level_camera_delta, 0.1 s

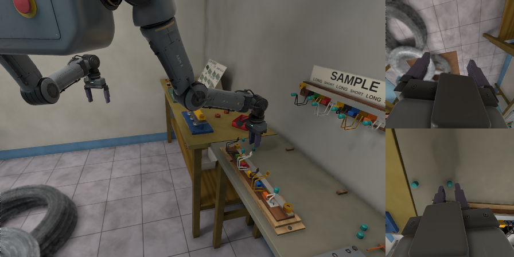R 304 521 852, 8 100 4, 48 0 -88, 26. L -525 385 1087, 0 100 0, 99 0 -15, 94. Base. Camera 1387, 0 46 89, 100 0 0

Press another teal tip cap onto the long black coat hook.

R501505501500500500500 L500500500 B500500500
